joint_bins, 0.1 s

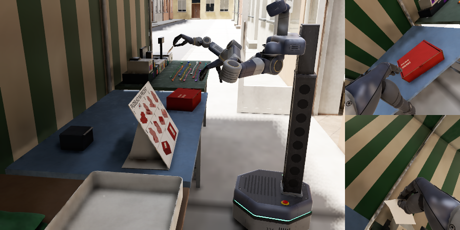R joints 32 70 -25 59 70 -35 -34, 774 -300 1154, 81 24 -53, 51 15 85, 0, tips 15 40 124, 20 51 125, 4 52 125, -12 52 122, -27 49 109. L joints 47 91 -67 127 64 -98 72, 417 138 995, 7 0 -100, -100 1 -7, 96, tips 15 12 123, 21 -104 125, 4 -106 125, -12 -107 122, -28 -103 103. Torso joints 491. Base. Camera 94 2018 1398, 28 -91 -31, -96 -29 -1

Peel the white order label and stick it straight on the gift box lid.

128 128 128 128 128 128 128 0 128 128 128 128 128 128 128 128 128 128 128 128 128 128 128 128 128 128 128 128 128 128 255 128 128 128 128 128 128 128 128 128 128 128 128 128 128 128 128 128 128 128
